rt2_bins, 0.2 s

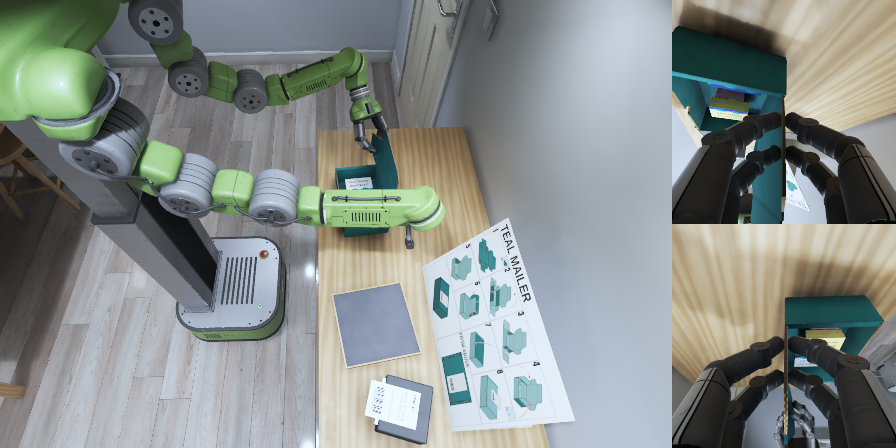R 648 -124 987, -5 50 -87, -99 -10 0, 1, tips 18 -6 147, 18 11 147, -18 10 147, -18 -7 147. L 612 128 978, 29 -64 -71, 91 41 0, 1, tips 18 7 147, 18 -9 147, -18 -9 147, -18 8 147. Base. Camera 475 -674 1867, 1 51 -86, 100 -2 -1

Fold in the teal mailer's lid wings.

0 128 128 128 128 128 128 255 128 137 124 128 113 121 128 112 121 128 137 122 128 128 128 128 128 128 255 128 124 124 128 140 121 128 142 122 128 115 122 128 128 128
